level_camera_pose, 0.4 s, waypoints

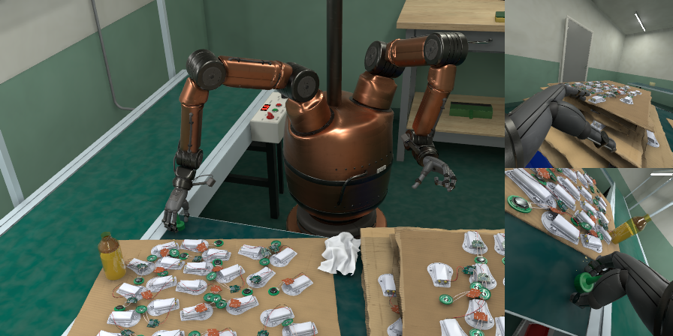R -302 1028 1403, 0 100 -1, -52 0 -85, 45, tips 13 10 104, 18 68 105, 3 68 105, -10 69 102. L 447 873 1303, -46 40 -79, -75 30 59, 81, tips 13 11 103, 20 -89 104, 5 -89 105, -9 -34 56. Camera 1043, -4 51 86, 100 7 0
R424757601500600499448500415045t500500500i500500500m500500500r500500500 L612718576454540421425530559081t500500500i500500500m500500500r500500500

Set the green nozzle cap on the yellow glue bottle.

R425757601500600500447500415010t502529494i500482497m500488498r500488500
